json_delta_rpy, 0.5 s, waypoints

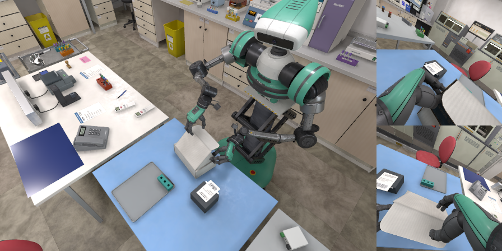R 507 -43 206, -6 17 -98, 99 -14 -8, 57, tips 15 11 125, 24 83 125, 6 83 125, -10 40 66, -22 39 60. L 510 98 107, 81 -44 -40, -47 -88 1, 1, tips 15 -36 125, 24 -54 127, 6 -52 125, -10 -43 56, -22 -42 51. Base. Camera 949 535 1070, -36 -55 -75, -82 57 -2

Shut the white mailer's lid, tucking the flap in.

{"right": {"position": {"x": -0.9, "y": 49.7, "z": -33.4}, "rotation": {"roll": -8.2, "pitch": 7.1, "yaw": 8.6}, "grip": 0.60, "index": {"index_x": -0.5, "index_y": 0.0, "index_z": -0.3}, "ring": {"ring_x": 0.0, "ring_y": 0.0, "ring_z": -0.8}, "little": {"little_x": 0.2, "little_y": 0.0, "little_z": 0.1}}, "left": {"position": {"x": -0.1, "y": -1.6, "z": -1.7}, "rotation": {"roll": 0.1, "pitch": 0.4, "yaw": -0.6}, "grip": 0.00, "thumb": {"thumb_x": 2.5, "thumb_y": -13.8, "thumb_z": -4.3}, "index": {"index_x": -3.3, "index_y": 12.8, "index_z": -5.0}, "middle": {"middle_x": 0.4, "middle_y": 1.3, "middle_z": -0.5}, "ring": {"ring_x": -0.1, "ring_y": -0.3, "ring_z": -0.1}, "little": {"little_x": 0.4, "little_y": 0.0, "little_z": -0.1}}, "base": {"forward": 0.1, "left": 0.1, "turn_left": 0.0}}
